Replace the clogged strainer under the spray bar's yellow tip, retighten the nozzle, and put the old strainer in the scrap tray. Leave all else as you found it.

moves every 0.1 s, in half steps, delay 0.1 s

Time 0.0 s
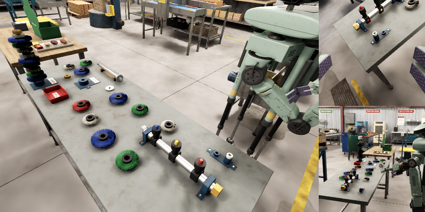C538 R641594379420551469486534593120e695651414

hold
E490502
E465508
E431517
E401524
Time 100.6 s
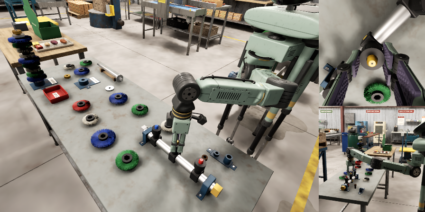C538 R522627355500600500484500401036e608580376

R501500498500612500500
R501500498500612500500e496506499
R501500498500612500500
R501500498500614500500e498504499
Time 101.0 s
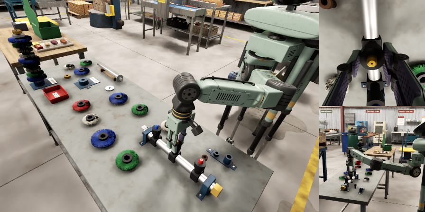C538 R522627355500600500411500455036e608583376

R501500498500610500500
R501500498500610500500e498506499
R500500500500612500500
R500500500500612500500e498504499
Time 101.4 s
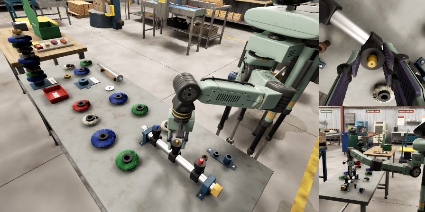C538 R522627355500600500403500525036e608584376

R500500500500612500500
R500500500500604500511
R500500500500564500500e502500501
R500500500500526500500
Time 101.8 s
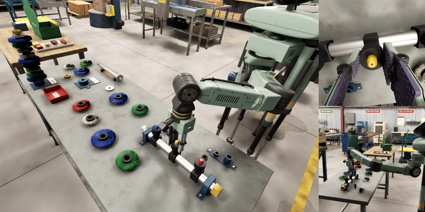C538 R522627355500600500451500587036e607586375

hold
hold
hold
R500500500500454500500
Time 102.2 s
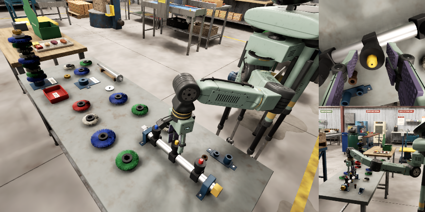C538 R522627355500600500461500592047e608585376

R500500500500408500500e502496501
R500500500500390500500
R500500500500388500500e502492501
R500500500500390500500
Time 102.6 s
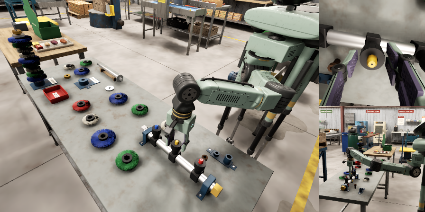C538 R522627355500600500409500541047e608584376

R500500500500390500500e502492501
R500500500500386500500
R500500500500386500500e499488502
R500500500500388500500
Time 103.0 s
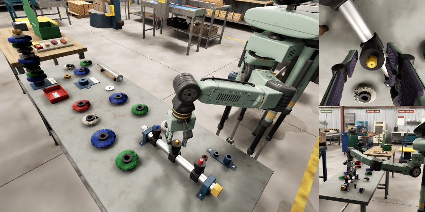C538 R522627355500600500404500472047e608583376

R500498500500386500500
R500500500500386500500e499490502
R500500500500388500500
R500500500500388500500e501488503
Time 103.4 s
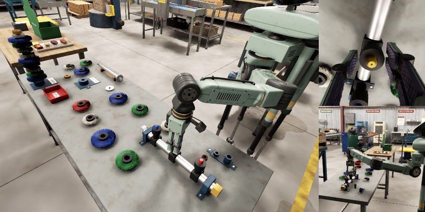C538 R522627355500600500466500406047e608581376

R500500500500390500500
R500500500500390500500e501488503
R500500500500388500500
R500500500500388500500e500486504
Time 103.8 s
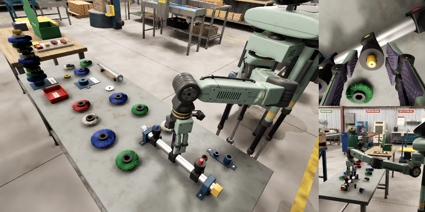C538 R522627355500600500535500407047e608579377

R500500500502386501500
R500498500500388500500e500486504
R500500500500388500500
R499500502500390500500e500486504
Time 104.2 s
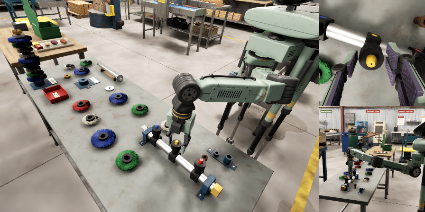C538 R522627355500600500597500474047e609576378

R500500500500390500500
R500498500500388500500e500484504
R500500500500388500500
R500500500500386500500e500482506
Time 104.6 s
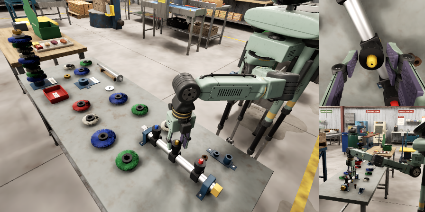C538 R522627355500600500590500543047e609574378

R500502500500388500500
R500500500500388500500e502484507
R500500500500396500479
R500498500500430500500
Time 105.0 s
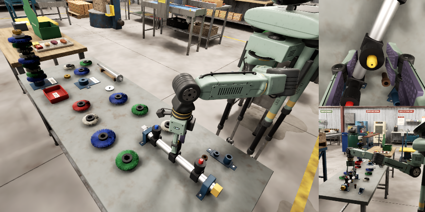C538 R522627355500600500522500598046e608570380

R500500500500466500500
hold
R500500500
hold
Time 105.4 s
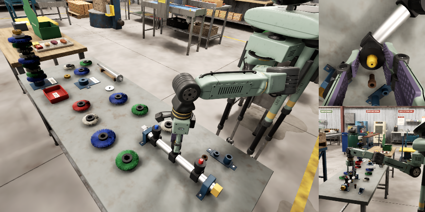C538 R522627355500600500507500600036e608570380

hold
R500500500500546500500e500502500
R500500500500590500500
R500500500500608500500e502514494
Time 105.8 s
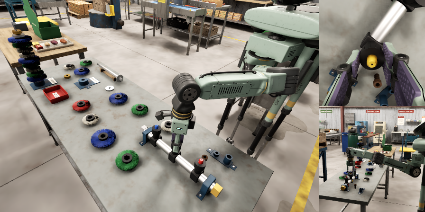C538 R522627355500600500538500593036e608571380

R500500500500610500500
R500500500500612500500e502514494
R500500500500610500500
R500500500500612500500e504516495
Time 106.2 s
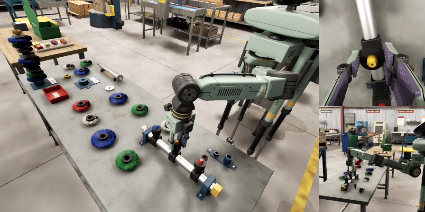C538 R522627355500600500593500536036e608574378

R500500500500612500500
R502500501500612500500e501510496
R502500501500612500500
R502500501500610500500e501510496
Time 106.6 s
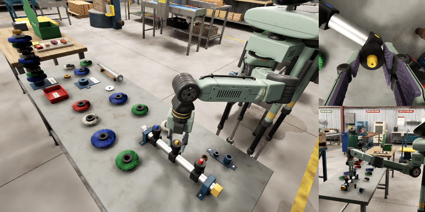C538 R522627355500600500590500456036e608577377

R502500501502608501500
R502500501502610501500e497508497
R502500501500612500500
R502500501500612500500
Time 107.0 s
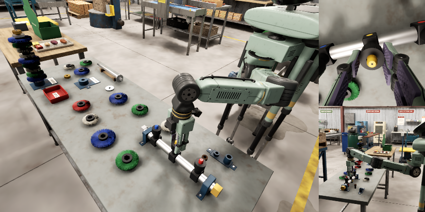C538 R522627355500600500540500408036e608579377

R502500501500612500500e497508497
R502500501500610500500
R503500499500612500500
R501500498500612500500e496506499
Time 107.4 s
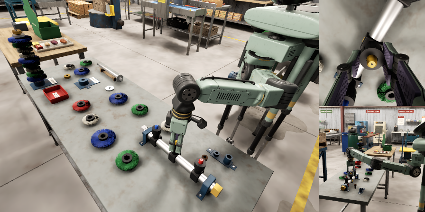C538 R522628355500600500460500408036e608581376

R501500498500610500500
R500500500500612500500
R500500500500612500500e498506499
R501500498500612500500
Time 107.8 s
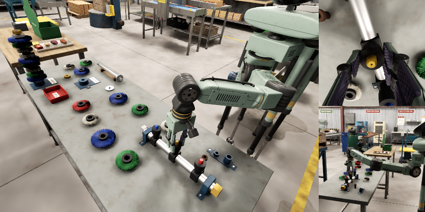C538 R522628355500600500406500466036e608584376

R501500498500606500500e498504499
R501500498500580500500
R500500500500550500500
R500500500500538500500
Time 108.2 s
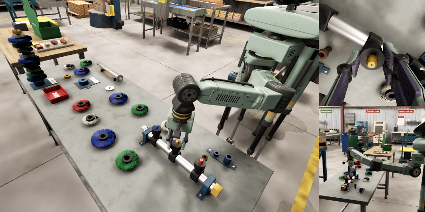C538 R522628355500600500405500531036e608584376

R500500500500534500500
R500500500500534500500
R500500500500534500500e502496501
R500500500500534500500
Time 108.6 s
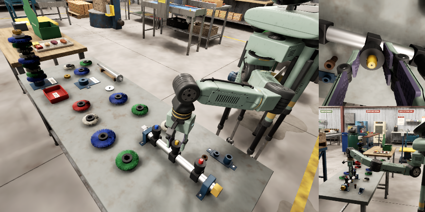C538 R522628355500600500416500554036e608586375

R502500501500534500500
R502500501500528500500
R502500501500520500500
R502500501500516500500
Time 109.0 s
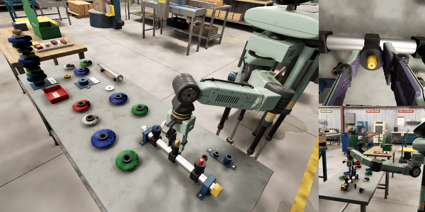C538 R521628355500600500428500570036e607585375

R502500501500516500500
R502500501500516500500
R500500500500496500500
hold
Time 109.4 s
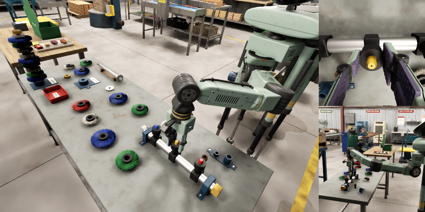C538 R521628355500600500432500573036e607586375

hold
hold
hold
R500500500500498500514
hold
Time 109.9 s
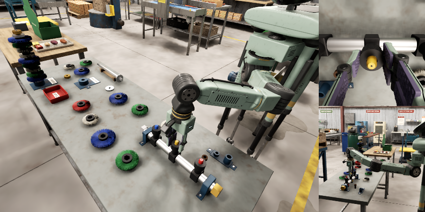C538 R521628355500600500431500572036e607586375

hold
hold
hold
hold
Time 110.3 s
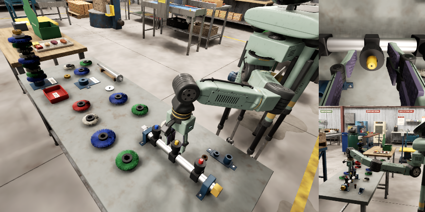C538 R521628355500600500430500572050e607586375

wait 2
R500482500
R500464500
R502452501
R504452500499500502500e500468506
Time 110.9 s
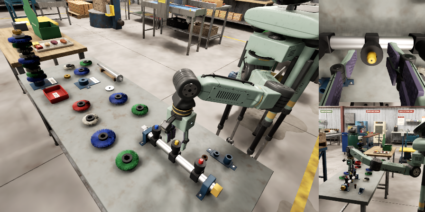C538 R521623355500600500430500572050e607584376

R517460500491498507500e536474497
R533470498482494514486e572482485
R548488499477492521500
R553502502473494524500
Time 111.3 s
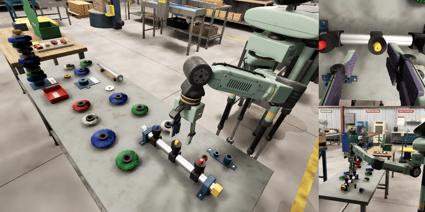C538 R528615355490599488428501569047e620579374

R553514502473494524500
R554516500473492524500
R554516500473492524500
R553516502474494522500
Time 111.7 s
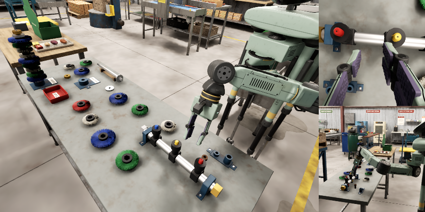C538 R538618355476592470424502565036e638582372

R555524502474494522500e598524513
R553534502474494522500e592528517
R547550501477494521500
R534560501483496517500
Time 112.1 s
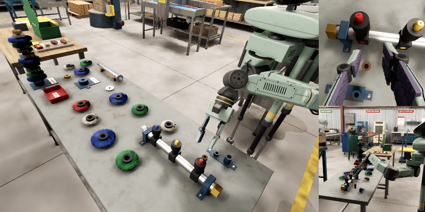C538 R550625355462577449421501561036e663590375

R521560502490498509500
R510546502
R502524501
hold
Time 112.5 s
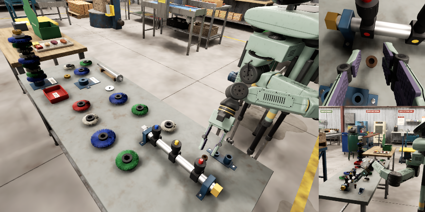C538 R553635355459573446420500560036e668597376

hold
hold
hold
R500512500
R500522500
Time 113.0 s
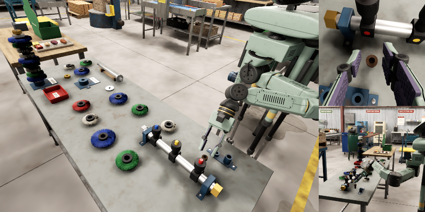C538 R553635355459573446420500560036e668597376

R500526500
R500520500
R500518500
R500516500500500500482
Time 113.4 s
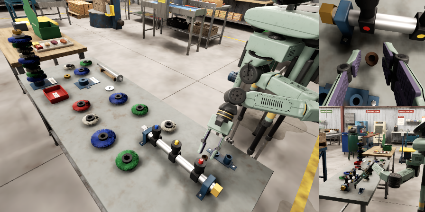C538 R553640355459573446420500560036e668599376

R500512500
R500508500
hold
hold
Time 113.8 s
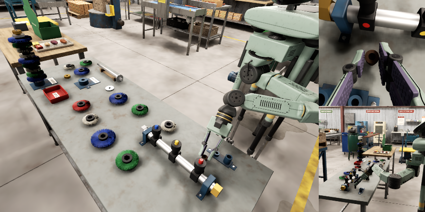C538 R553642355459573446420500560023e668601376

hold
R500502500500500500494
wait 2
R500484500
R500466500
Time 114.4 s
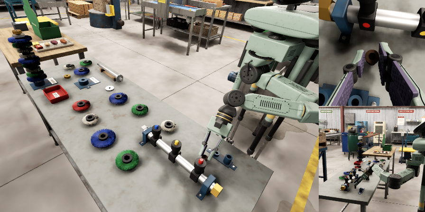C538 R553642355459573446420500560022e668601376

R497454503
R493450506500502500500
R486448514500504500500
R479446522501508498500
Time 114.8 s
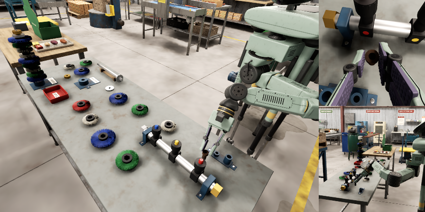C538 R553633356459573446420500561022e667596376

R466442538503512499500e468458494
R457440550503514497500
R452440556503516497500
R449442558503516497500
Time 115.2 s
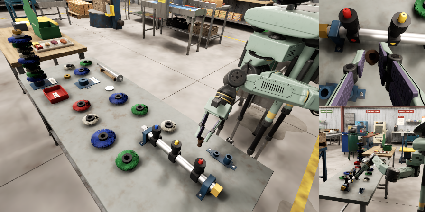C538 R545620365456575451426500568022e658586374

R451444554503516497500
R454448551503516497500
R465460540503512499500
R476474527502508501500
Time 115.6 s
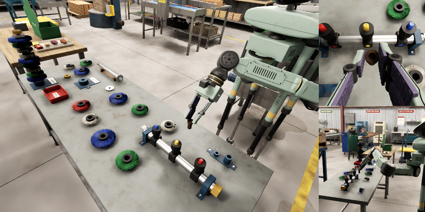C538 R535608376452577458435500576022e647580373

R488486515
R496494505500502500500
Re503492503
hold
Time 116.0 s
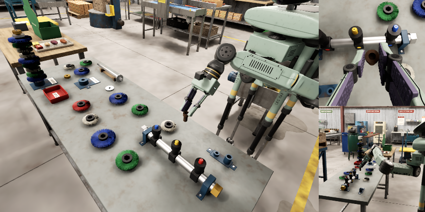C538 R533605379451577460437500577022e646579374

hold
E500502
E498518
E495543
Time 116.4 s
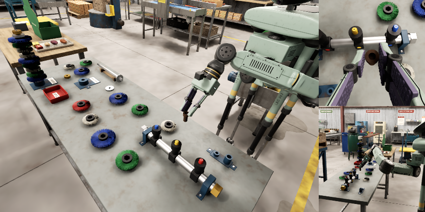C538 R533605379451577460437500577022e646578374

E493565
E492569
E494550
hold
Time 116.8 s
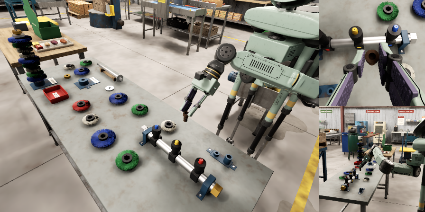C538 R533605379451577460437500577022e646578374

hold
hold
hold
hold
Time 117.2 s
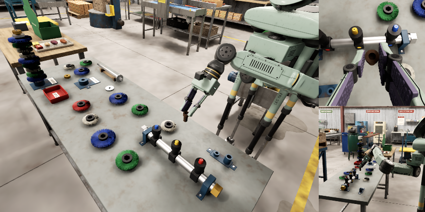C538 R533605379451577460437500577022e646578374

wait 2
B502498498
B506493495
B511488491
B516482487
R498502499 B520478484
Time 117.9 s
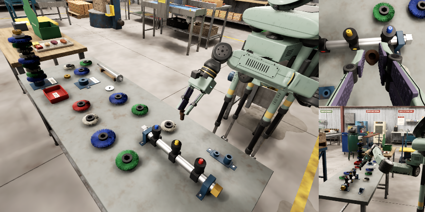C538 R528605382450577461438500578022e641578375

B524472481
B527468477
B529465475
B533462472
